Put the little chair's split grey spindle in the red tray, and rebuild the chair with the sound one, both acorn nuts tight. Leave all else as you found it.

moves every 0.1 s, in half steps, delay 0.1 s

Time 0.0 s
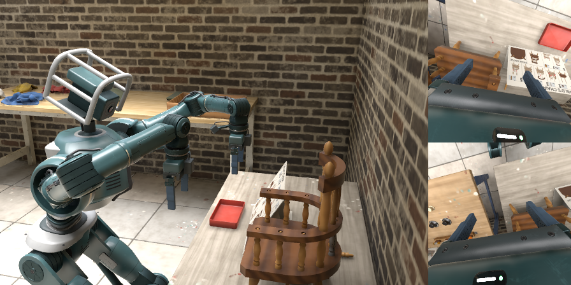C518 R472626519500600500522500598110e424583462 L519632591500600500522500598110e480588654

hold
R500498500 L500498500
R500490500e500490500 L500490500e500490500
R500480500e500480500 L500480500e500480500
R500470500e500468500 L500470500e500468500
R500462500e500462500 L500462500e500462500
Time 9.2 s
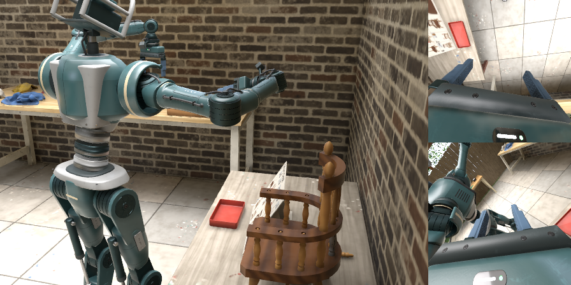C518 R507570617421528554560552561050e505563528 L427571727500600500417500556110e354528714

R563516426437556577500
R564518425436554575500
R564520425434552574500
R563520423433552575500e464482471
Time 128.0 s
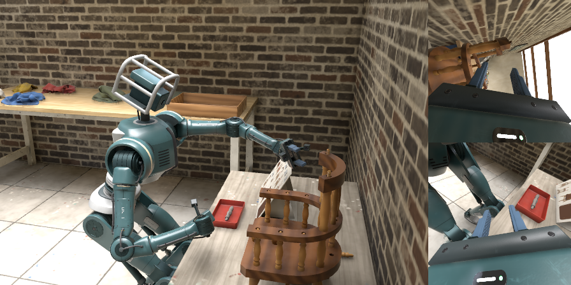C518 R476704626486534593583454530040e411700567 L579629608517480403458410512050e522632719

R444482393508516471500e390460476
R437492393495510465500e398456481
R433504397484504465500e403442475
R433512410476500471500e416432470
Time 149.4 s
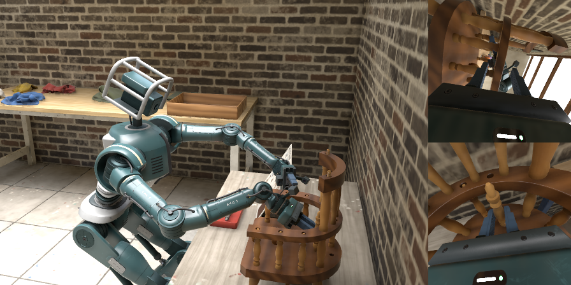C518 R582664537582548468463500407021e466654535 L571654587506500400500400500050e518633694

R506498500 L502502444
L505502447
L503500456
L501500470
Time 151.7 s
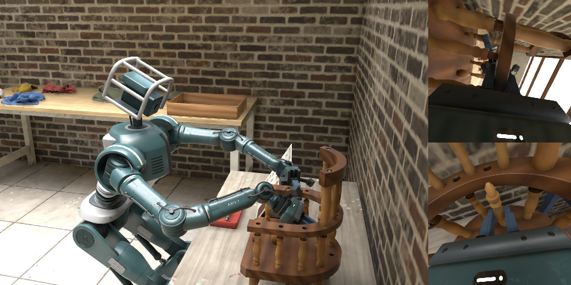C518 R583664537582548469464501407021e467653535 L572647571506500400500400500020e515631677

L498460501
L498472501
hold
hold
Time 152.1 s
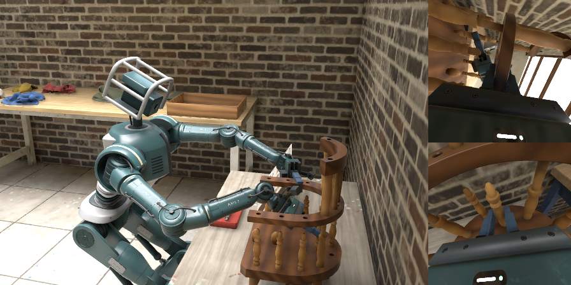C518 R583664537582548469464501407021e467653535 L572642571506499400500400501020e515629678

hold
hold
R498498501
R498496501
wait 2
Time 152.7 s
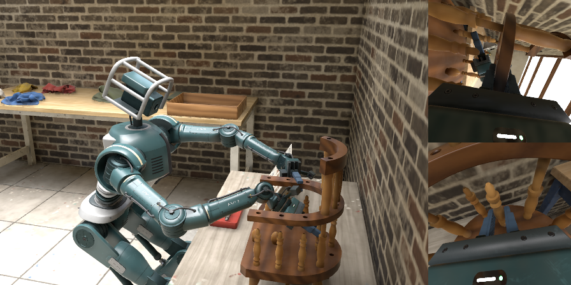C518 R583664537582548469464501407021e467653535 L572641571506499400500400501020e515629678

R510498498
R521498492
R534498487
R539496483
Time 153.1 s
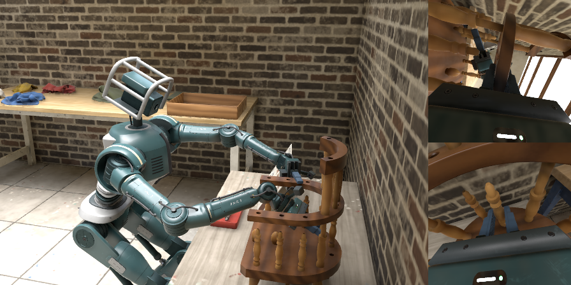C518 R587664535582548469464501407021e470652538 L572641571506499400500400501020e515629678

R538496488
R530496489
R515496494
R504498499
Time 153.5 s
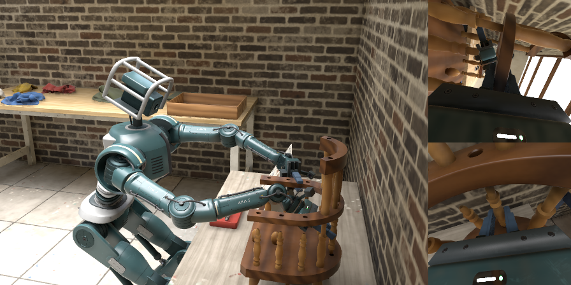C518 R594664533582549469464501407021e474649542 L572641571506499400500400501020e515629678

hold
hold
R498500501
R499504503501502497500
R501506502 L498496501
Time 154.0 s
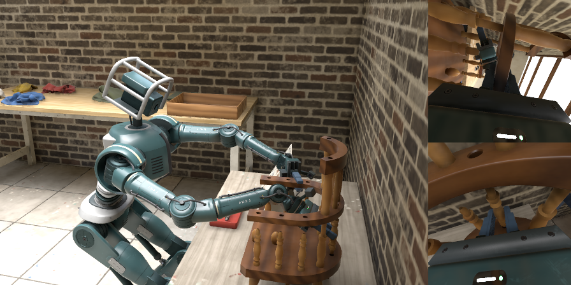C518 R594664533582548469464502407021e474650543 L572641571506499400500400501020e515629678

R501508502 L500500500
R500508500 L501504502
R498510501 L499508503493500498500
R498510501 L499508503
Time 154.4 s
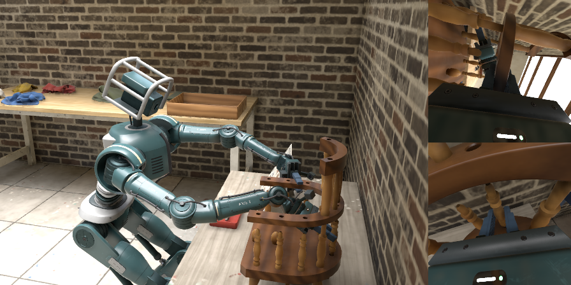C518 R594666533582548469463502407021e474650543 L572643571506499400500400501020e515629678

R498510501 L498508501
R500510500 L498508501
R500508500 L500506500
R501508502 L501506502
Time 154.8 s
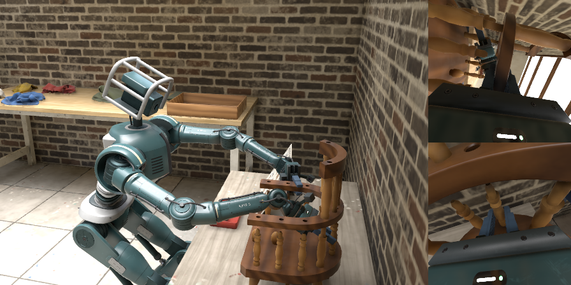C518 R594668533582548469463502407021e474651543 L572645571506498400499400502020e515631678

R501508502 L499508503
R500506500 L499508503
L498508501
R500500500500500500519 L498508501494500500500
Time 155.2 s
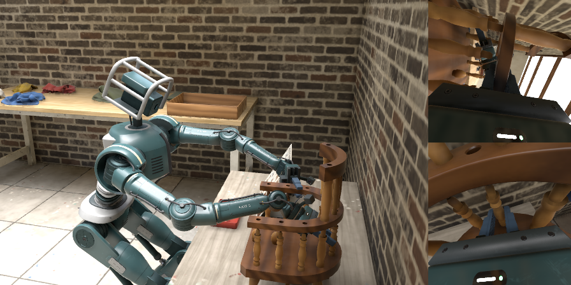C518 R594670533582548468463502407021e474652543 L572648571506498400499400502020e515633677

L500506500
L501508502
L501508502
L498506501493500498500
